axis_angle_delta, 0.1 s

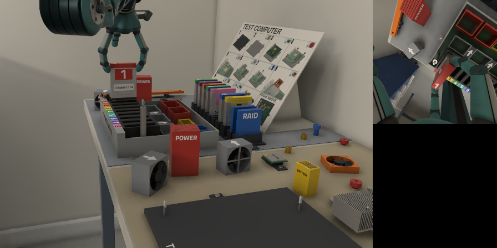R 215 425 162, -2 19 -98, 12 -97 -19, 123, tips 0 -116 131, 40 23 155, -41 23 155. Base. Camera 161 -608 331, 22 92 -32, 98 -22 3

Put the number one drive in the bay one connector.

position: 0.1 0.0 -0.4; rotation: 0.86 0.51 -0.03 0.7; gripper: 10.8; thumb: 0.0 0.0 0.1; index: -1.8 -1.1 -0.4; middle: 1.8 -1.1 -0.4
base: 0.0 0.0 0.0
